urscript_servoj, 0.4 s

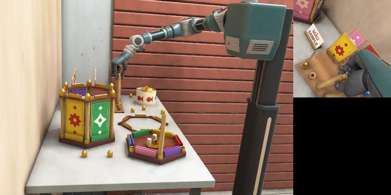R joints 54 74 -71 88 90 -38 -16, 551 -382 159, 0 0 -100, 92 40 0, 5, tips 15 31 125, 16 59 126, 7 44 74, -10 40 66, -21 39 60. Torso joints 776. Base. Camera 666 1198 514, -17 -95 -28, -99 15 7
servoj([0.9429, 1.2857, -1.2350, 1.5282, 1.5780, -0.6607, -0.2754])
rq_move(241)
set_thumb([0.015, 0.031, 0.125])
set_index([0.016, 0.059, 0.126])
set_middle([0.007, 0.044, 0.074])
set_ring([-0.010, 0.040, 0.066])
set_little([-0.021, 0.039, 0.060])
set_torso([0.776])
set_base([0.000, 0.000, 0.0000])

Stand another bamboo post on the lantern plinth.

servoj([0.9674, 1.3065, -1.2181, 1.5593, 1.5726, -0.7012, -0.2532])
rq_move(255)
set_thumb([0.016, 0.049, 0.118])
set_index([0.019, 0.043, 0.119])
set_middle([0.007, 0.044, 0.069])
set_ring([-0.010, 0.040, 0.062])
set_little([-0.020, 0.039, 0.056])
